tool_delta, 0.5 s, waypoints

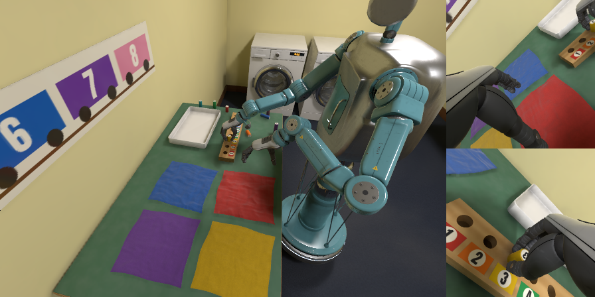R 37 774 967, 0 100 0, -98 0 20, 16, tips 16 30 125, 21 61 125, 4 60 126. L 151 625 639, 0 100 0, 98 0 -20, 96, tips 15 12 123, 21 -106 124, 4 -106 125. Base. Camera 818, 0 66 75, 100 -1 0

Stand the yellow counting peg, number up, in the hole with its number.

R500500499500500500511t500493500i500507500m500508500 L500500500 B500500500
